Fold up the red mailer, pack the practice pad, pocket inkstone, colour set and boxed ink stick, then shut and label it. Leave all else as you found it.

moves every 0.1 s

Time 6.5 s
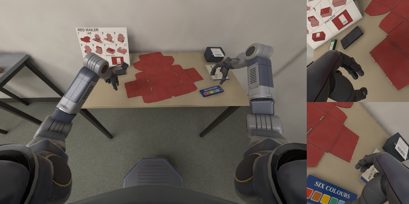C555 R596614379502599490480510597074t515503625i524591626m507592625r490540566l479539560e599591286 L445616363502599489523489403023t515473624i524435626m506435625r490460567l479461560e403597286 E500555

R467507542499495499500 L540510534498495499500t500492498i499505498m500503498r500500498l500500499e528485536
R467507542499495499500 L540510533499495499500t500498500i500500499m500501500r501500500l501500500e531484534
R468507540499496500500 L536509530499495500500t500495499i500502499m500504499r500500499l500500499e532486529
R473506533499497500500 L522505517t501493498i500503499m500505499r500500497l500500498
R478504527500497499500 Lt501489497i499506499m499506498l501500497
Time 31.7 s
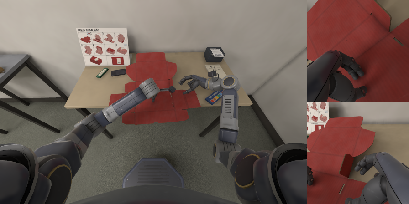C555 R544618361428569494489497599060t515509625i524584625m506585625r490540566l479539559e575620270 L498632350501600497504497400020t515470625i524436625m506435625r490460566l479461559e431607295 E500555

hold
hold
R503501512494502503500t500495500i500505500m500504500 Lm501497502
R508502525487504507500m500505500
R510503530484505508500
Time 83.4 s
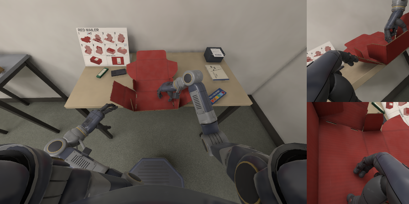C555 R517631351502600499415502552044t515517624i524577626m506576626r490540566l479539560e565618280 L444626315543575549471564429096t515512623i524394624m506393625r490460566l479461559e476623240 E500555

hold
Ri500497500
hold
hold
Rm500502500
hold
Ri500497500
hold
hold
Rm500501500
hold
Ri500497500
hold
hold
Rm500500501
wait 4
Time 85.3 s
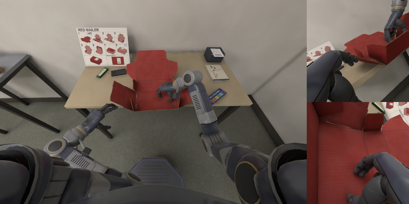C555 R517631351502600500414502552044t515517624i524576625m506577625r490540566l479539560e565618280 L444626315543575549471564429096t515512623i524394624m506393625r490460566l479461559e476623240 E500555

hold
Rm500500501
hold
Rm500499501
hold
hold
hold
hold
hold
Ri499498501
hold
hold
hold
Ri500498500
hold
hold
hold
hold
hold
Rm501499500
hold
hold
hold
hold
Ri500498500
hold
hold
Rm499500500
hold
hold
hold
Rm500500501
hold
hold
Ri500498501
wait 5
Rm500501500
hold
hold
hold
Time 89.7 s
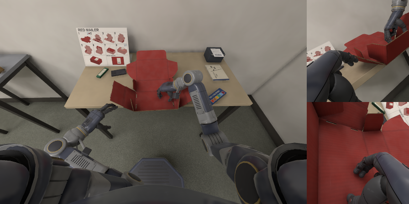C555 R517631351502600499415502552044t515517624i524577625m506576625r490540566l479539560e565618280 L444626315543575549471564429096t515512623i524394624m506393625r490460566l479461559e476623240 E500555

Ri500498500
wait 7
Ri500497501
hold
Rm500501501
hold
Rm500500501
Ri500497500m501500500
hold
hold
hold
Rm499500500
hold
hold
hold
hold
L508482500497507503500t500496501i500503501m500502500
L516464499495514506500t500484502i500515502m500511501
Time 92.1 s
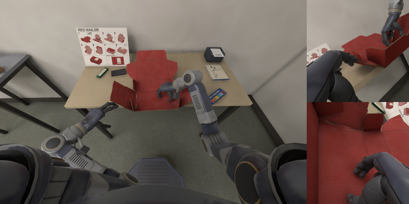C555 R517631351502600499415502552044t515517624i524576625m506576625r490540566l479539560e565618280 L446621315544578544464560429096t515510623i524396624m506395625r490460566l479461559e473624239 E500555

L520457499495517508500t500482501i500517501m500513500
L520459501495517507500t500485501i500513500m500512500
L519464506495517507500t500488500i500511500m500512500
L518471511495517507500t500485500i500513500m500512500
Ri500498500m501501501 L516479519495516507500t500485500i500513500m500512500
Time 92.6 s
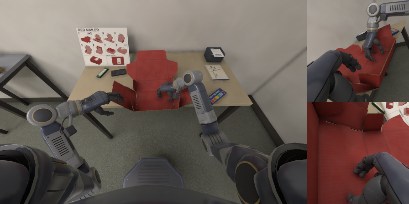C555 R517631351502600499415502552044t515517624i524576625m506576625r490540566l479539560e566618280 L456602317543588521434546441052t515485624i524420625m506415625r490460566l479461559e434628244 E500555

L513486527495516506500t500489500i500512500m500512500
L512494535495516506500t500498500i500505500m500512500e444469547
L511500541495516507500t500498500i500505500m500507500
Ri499498500 L510504545495516507500t500498500i500503500m500505500
L509506547496517507500t501497499m500501499
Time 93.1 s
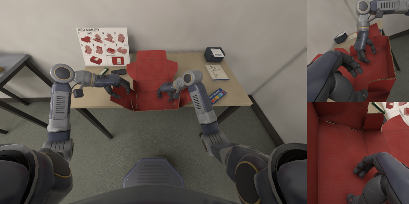C555 R517631351502600499415502552044t515517624i524576625m506576625r490540566l479539560e566618280 L462601337534594499413530461033t515477625i524430625m506429625r490460566l479461559e406611270 E500555

L509508548496517507500t501486497i499507499m500507498r500499498l500500498
L509508547496516507500t500496499i500502499m500502499r500499500l501500500
L508508545496515507500t501491498i499505499m500505499r500499498l500500499
L508507543496515507500t500507502i501497501m500498502r500500501l500500501
L508506537497513506500l500500501
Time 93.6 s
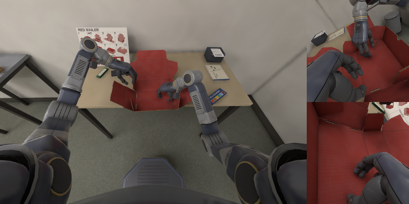C555 R517631350503600500414502552044t515517624i524576625m506576625r490540566l479539560e566618279 L466605361518597482402516487023t516471624i523433625m506432625r490460565l478461559e411589299 E500555

Ri499498501m500502501 L507505530497510505500m500498501
L505505526497509505500m500499500
L504504522498508504500
L503502512
hold
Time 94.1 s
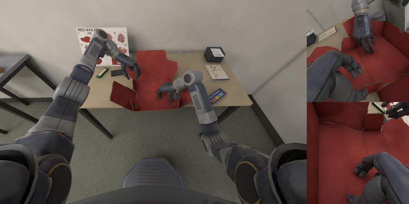C555 R517631350502600499414502552044t515517624i523576626m506576625r490540566l479539560e565618279 L468607371510597477400510499030t515476625i524431626m506431625r490460566l479461559e425573313 E500555

hold
hold
Rm501502500 L500500500500500500500
Ri500498500 L501503499t500495500i500505500m500505500
L501511497t500492498i499504499m500503499
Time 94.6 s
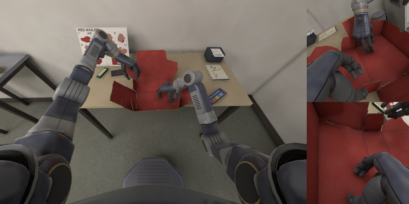C555 R517631350502600499414502552045t515517624i523577625m507577625r490540566l479539560e565618279 L468608371510597477400510499026t515474625i524433626m506433625r490460566l479461559e425573313 E500555

L501519495500500499500t500498500i500502500m500501500
Rm500501501 L502522495t500494499i499503499m500503499e496511495
L502521495t501486496i499508498m500508498r500500498l500499498
L502521494500501499500t500501500i500501500m500500501r500500501l501500500
Rm500501501 L502519495t499504501m500499501r500500501l500500501
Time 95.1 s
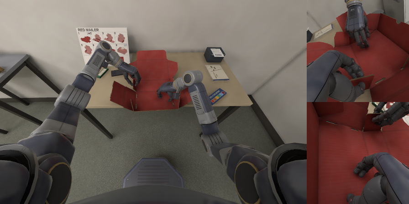C555 R517631350502600499414502552044t515517624i524576625m507577625r490540566l479539560e565618279 L468620368511597477401512500012t516465623i523439624m506437625r490460565l479461559e423580310 E500555

Rm500500501 L501511497
hold
hold
Lt500501500
Rm499500501 Lt500495500i500504500m500505500
Ri500498501 L501500499501500500500
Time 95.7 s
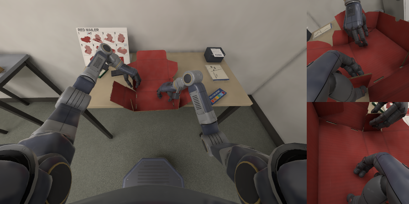C555 R517631350502600499414502552044t515517624i523576625m507577625r490540566l479539560e565618279 L468621368511597477401512500015t515468624i524438625m506438625r490460566l478461560e423581309 E500555

Li500505500m500505500
Lt500496500i500505500m500505500
L501500499501500501500t500496500i500505500m500505500
Lt500496500i500505500m500505500
Ri501498500 L501500499501499500500t500496500i500505500m500506500
